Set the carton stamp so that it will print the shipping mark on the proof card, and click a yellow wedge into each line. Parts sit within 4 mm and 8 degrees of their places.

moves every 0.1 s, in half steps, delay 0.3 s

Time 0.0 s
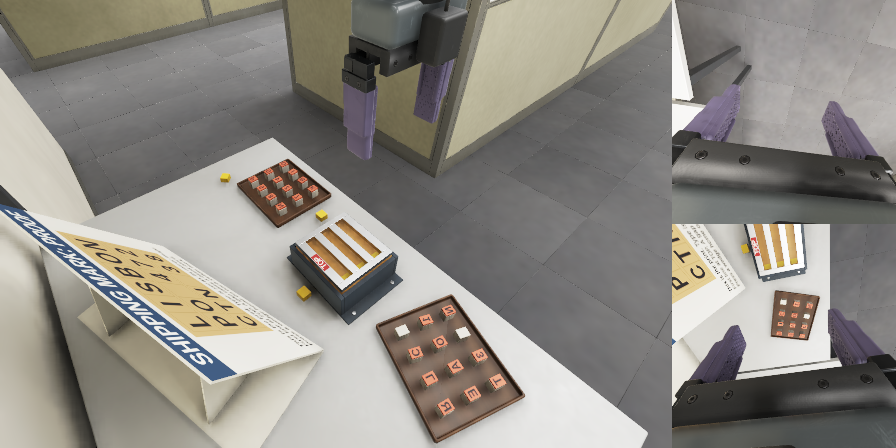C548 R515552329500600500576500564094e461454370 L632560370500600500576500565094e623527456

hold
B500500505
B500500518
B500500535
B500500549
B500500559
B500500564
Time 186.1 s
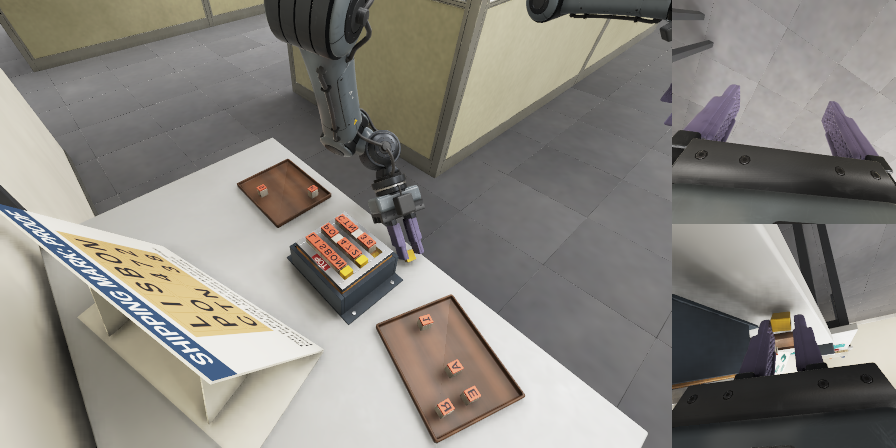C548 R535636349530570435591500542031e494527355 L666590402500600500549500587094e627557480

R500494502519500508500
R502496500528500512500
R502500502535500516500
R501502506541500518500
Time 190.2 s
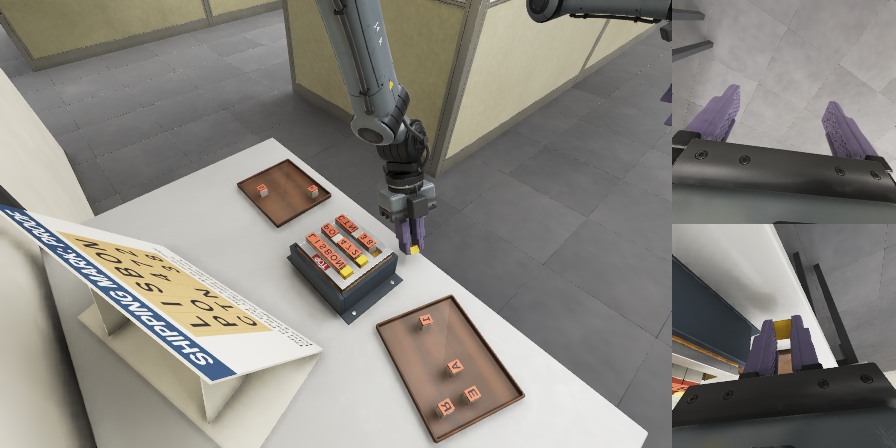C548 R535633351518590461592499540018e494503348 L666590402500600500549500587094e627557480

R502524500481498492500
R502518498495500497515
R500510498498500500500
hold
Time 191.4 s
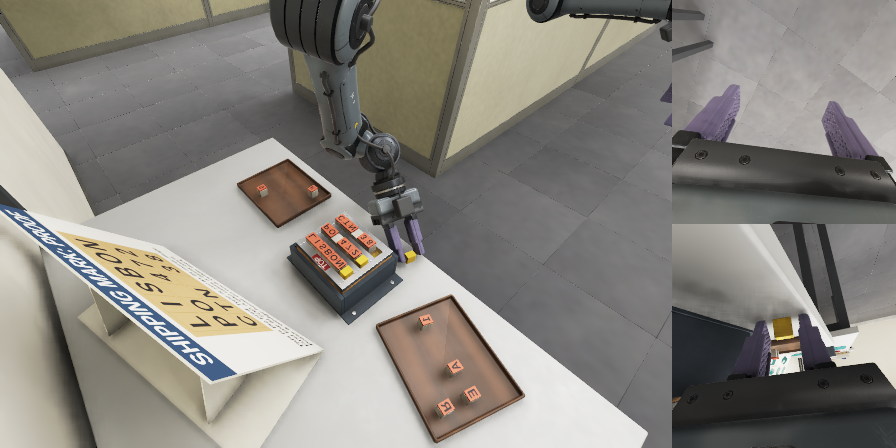C548 R535638350529572437591500541033e495528354 L666590402500600500549500587094e627557480

R500498498541500519500
R500498500541500519500
R498498500543500520500
R498498498546500523500
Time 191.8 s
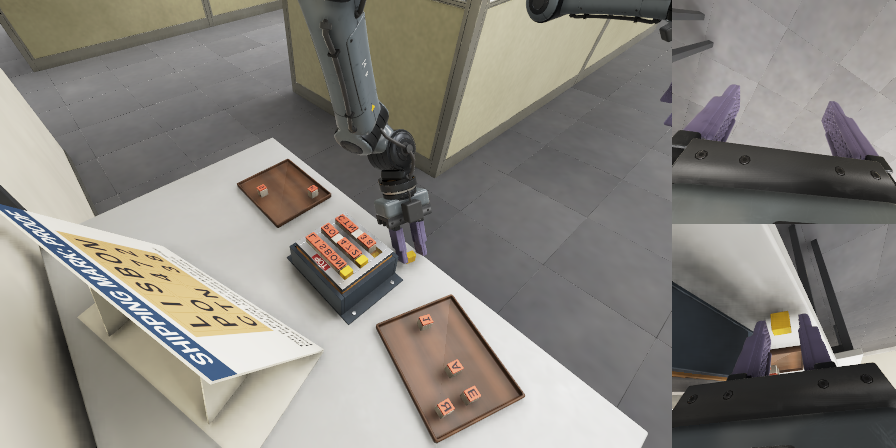C548 R536637349521587455591499542033e495510349 L666590402500600500549500587094e627557480

R499500496544500522500
R498504498529500515500
R500506500517500508500
R500506502
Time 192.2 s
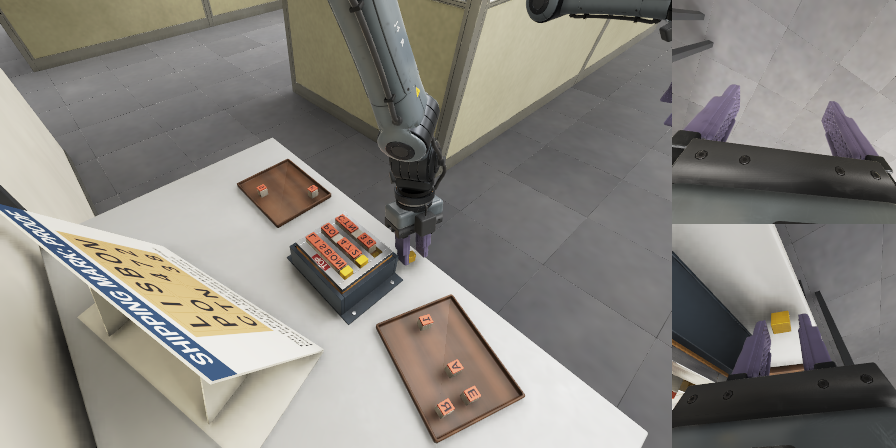C548 R536637349508599485591500542033e496501347 L666590402500600500549500587094e627557480

hold
hold
R500500500500500500466
hold
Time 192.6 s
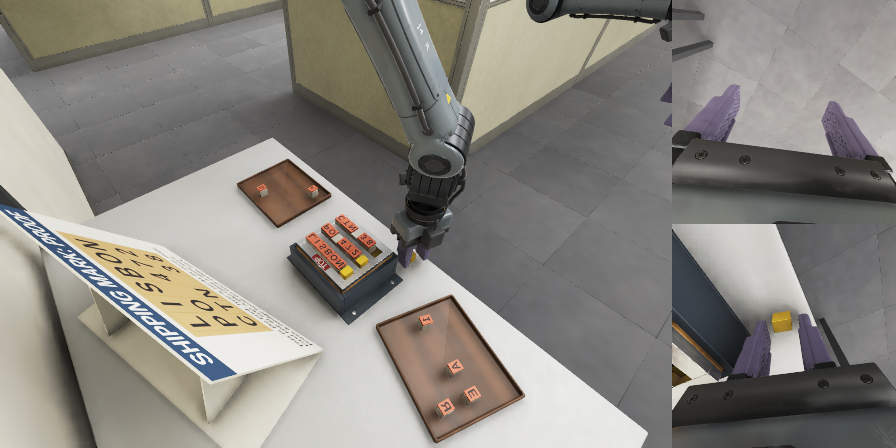C548 R536638348500600500591500542033e497503347 L666590402500600500549500587094e627557480

hold
hold
hold
hold
hold
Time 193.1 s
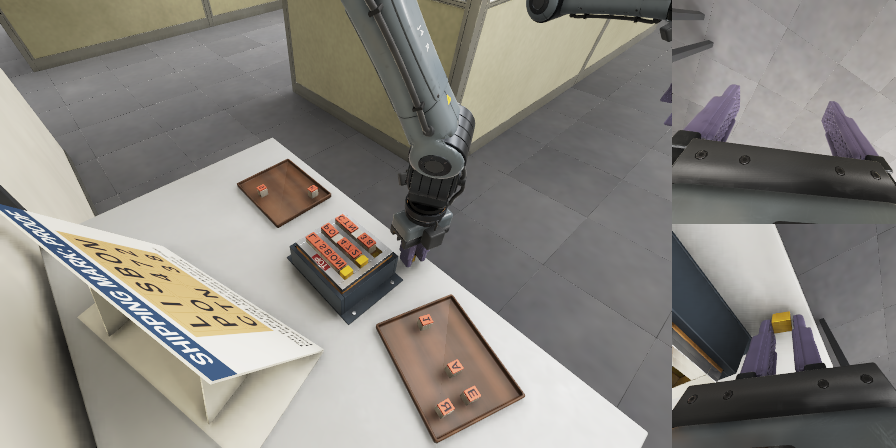C548 R536638348500600500591500542019e497503346 L666590402500600500549500587094e627557480

R500482500
R498456500
R485428493500496500500
R471406485500488500500
R448414474500480500500
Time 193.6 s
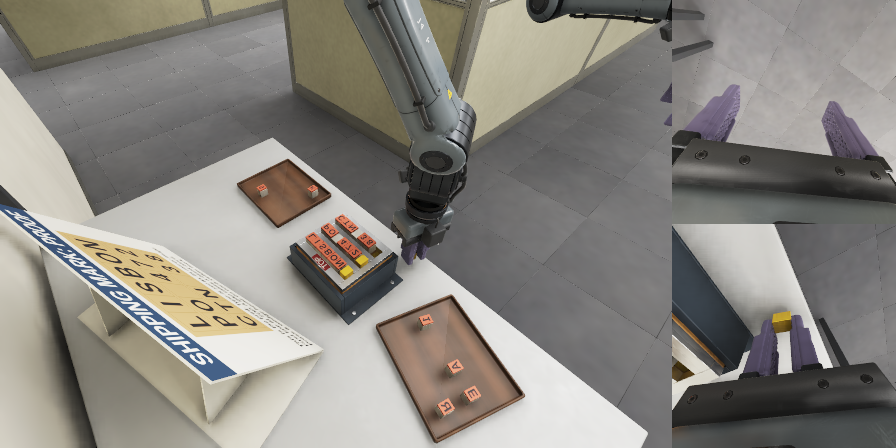C548 R536635348500600500591500542018e497502347 L666590402500600500549500587094e627557480

R428440465502472500500
R429474468502472500500
R444502475500478500500
R469516485498486500500
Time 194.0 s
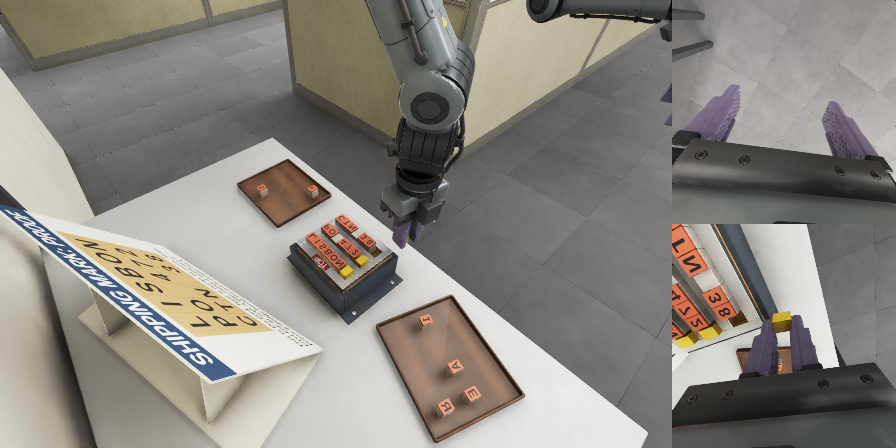C548 R527617344500600500585500552018e492483350 L666590402500600500550500587094e627557480

R487520495
R498514500
hold
hold
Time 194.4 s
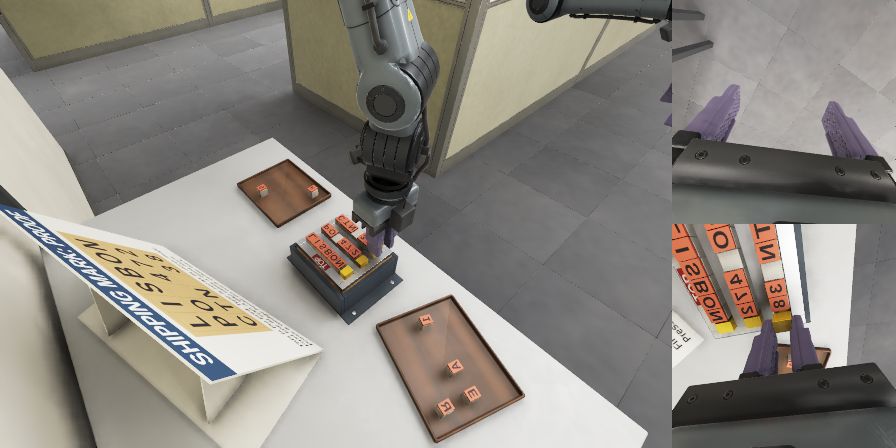C548 R516617339500600500577500564018e491477352 L666590402500600500549500587094e627557480

R500504502
R502508502502498500500
R500508502
R496504499500500500500
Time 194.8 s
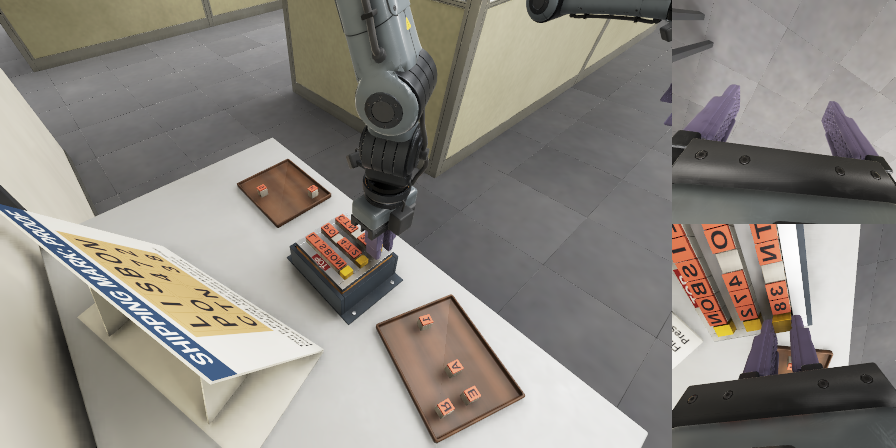C548 R516619339500600499577500564018e491479351 L666590402500600500549500587094e627557480

hold
R495500497
R498502498
R502504500
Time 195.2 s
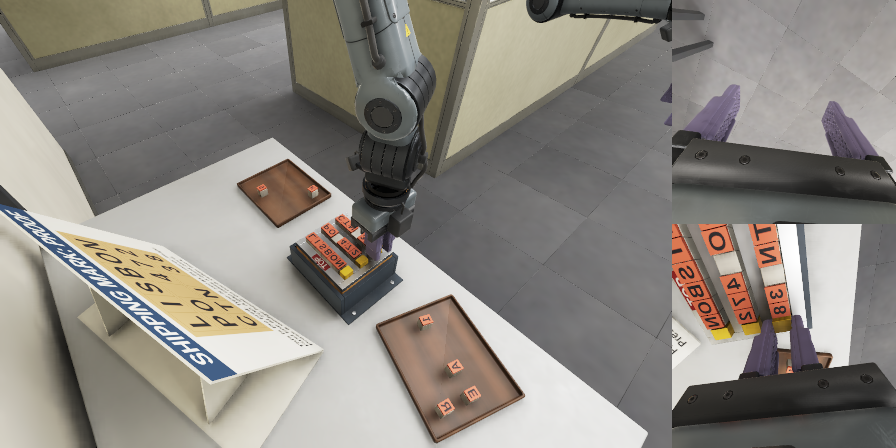C548 R516620340500600500577499564018e491480351 L666590402500600500549500587094e627557480

hold
R502502502
hold
hold
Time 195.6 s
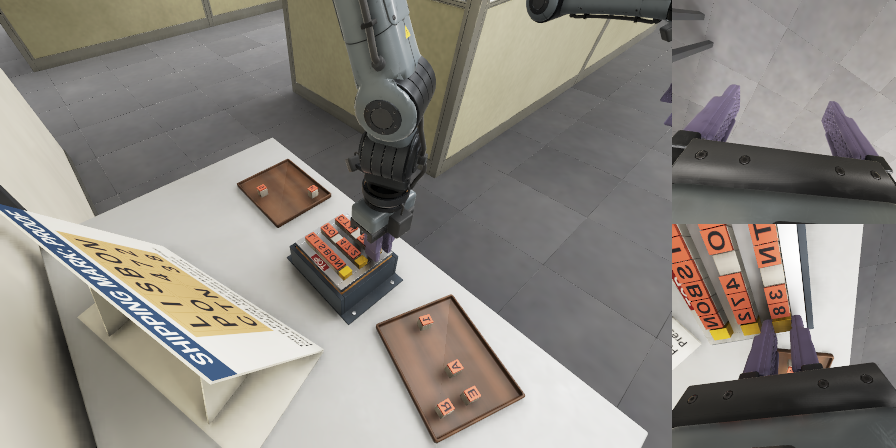C548 R516620340500600500577500564018e491480351 L666590402500600500549500587094e627557480

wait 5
R502506500
R502512500
R502516500
R500518500
R500522500
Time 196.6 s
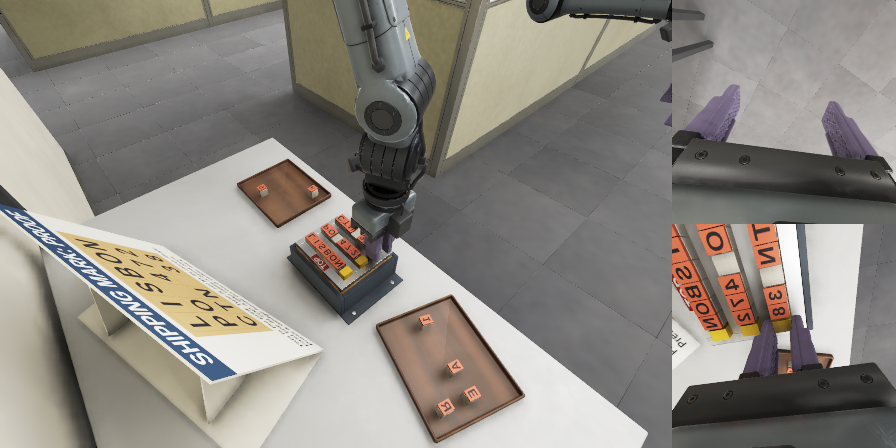C548 R516621340500600500577500564018e491481351 L666590402500600500549500587094e627557480

R500528500
hold
R500526500
R500514500
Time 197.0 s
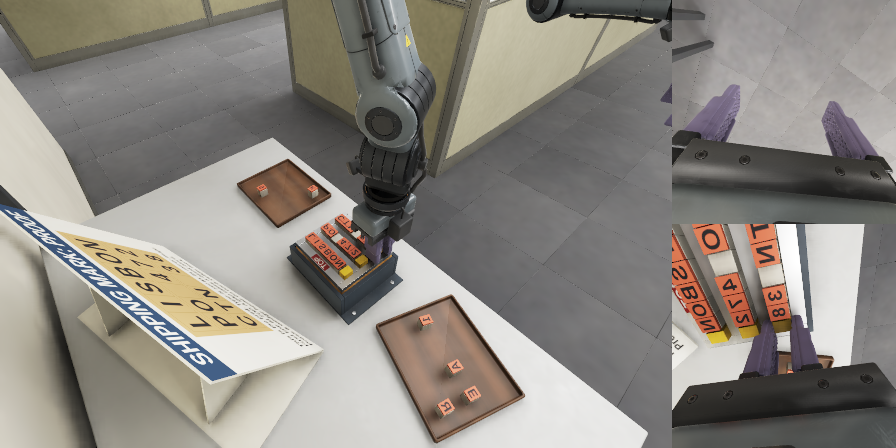C548 R517622340500600501577499564018e492482350 L666590402500600500549500587094e627557480

R500502500
R500496500
R500492500
hold
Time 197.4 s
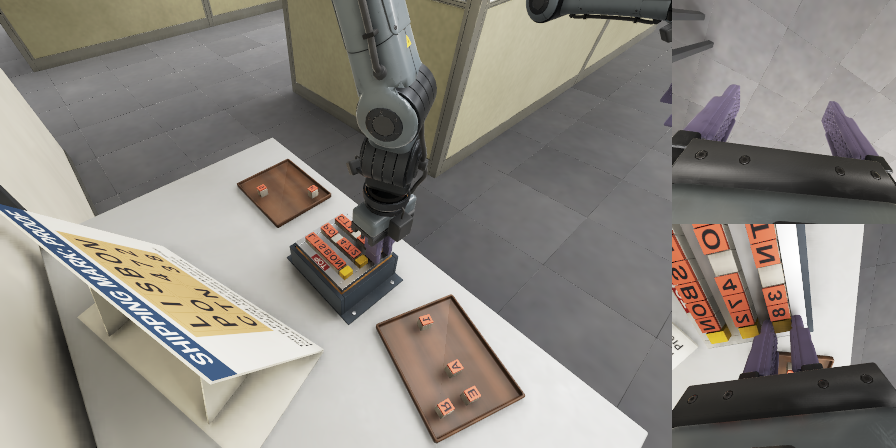C548 R517622340500600501577500564018e492482350 L666590402500600500549500587094e627557480

hold
hold
R500502498
R500506498500500502510
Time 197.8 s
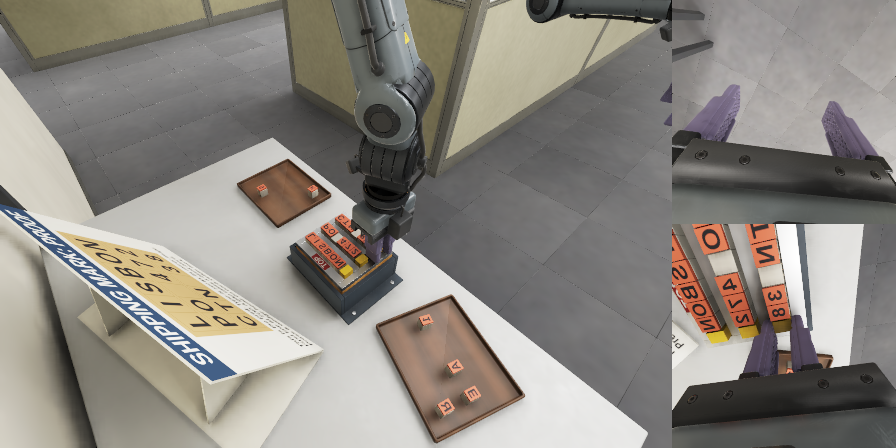C548 R517621340501600500577500564018e492481351 L666590402500600500549500587094e627557480

R500504500500500502507
hold
hold
hold
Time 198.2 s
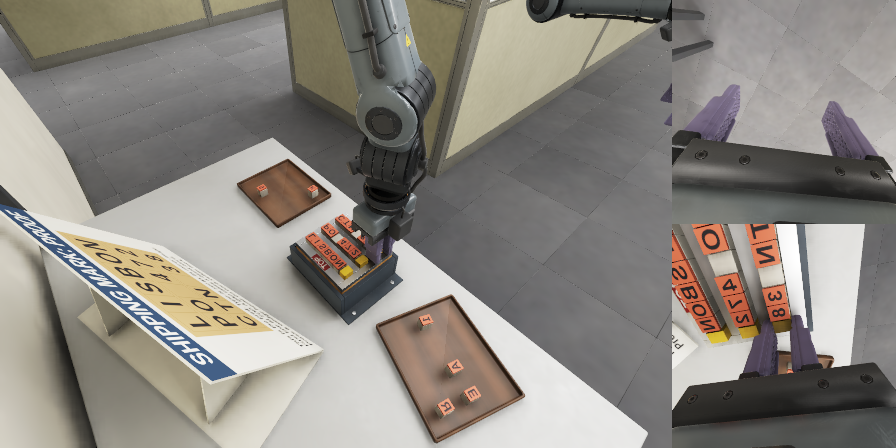C548 R517622340500600500577500564018e492482350 L666590402500600500549500587094e627557480

hold
R500498500
R500480500
R498456502500500500540
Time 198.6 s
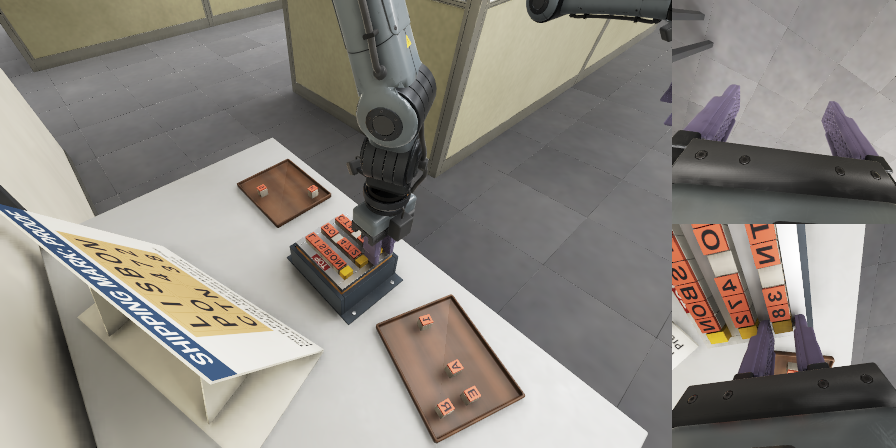C548 R517622340500600500577500564025e492482350 L666590402500600500549500587094e627557480

R488428508500500500540e483434529
R477408519500500500540
R457408537500500500540
R439418550502500500540
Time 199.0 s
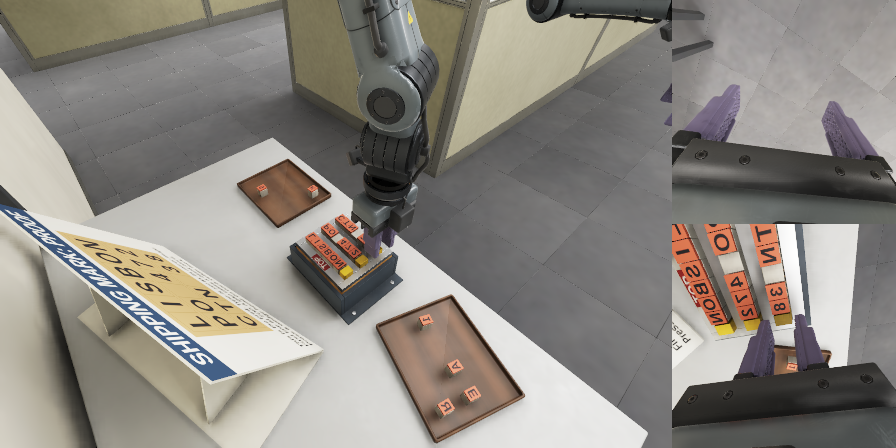C548 R516615340500600500577500564025e491478352 L666590402500600500549500587094e627557480

R437430553502500498532
R444440549500500498500
R461458534
R477476521
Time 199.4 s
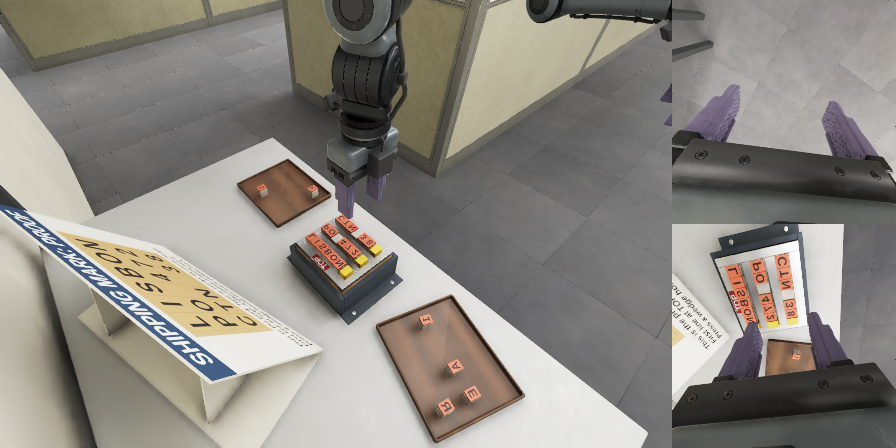C548 R506596349499600500577500564060e488457363 L666590402500600500549500587094e627557480

R490490510
hold
hold
hold
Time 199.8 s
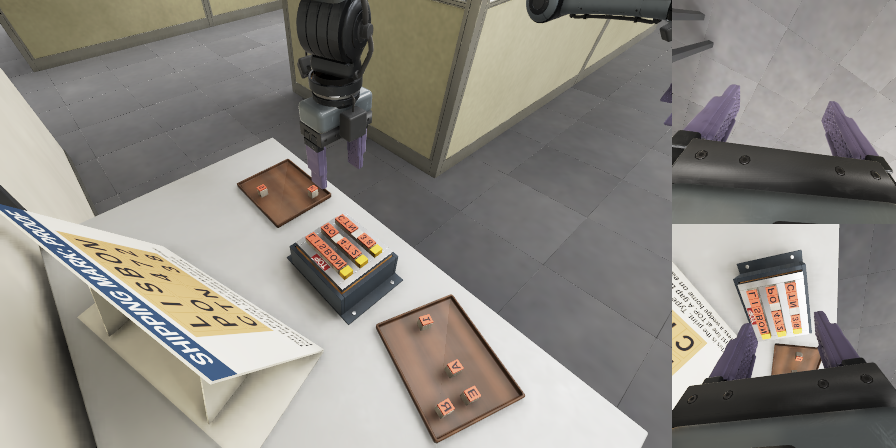C548 R498588356500600500577500564065e488445373 L666590402500600500549500587094e627557480

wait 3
R498500500
R498500498
hold
hold
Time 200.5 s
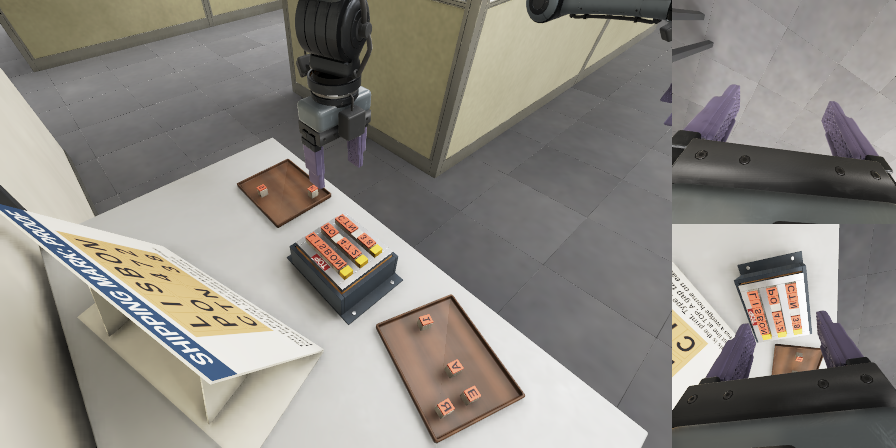C548 R498588356500600500577500564070e488445373 L666590402500600500549500587094e627557480

hold
hold
hold
hold
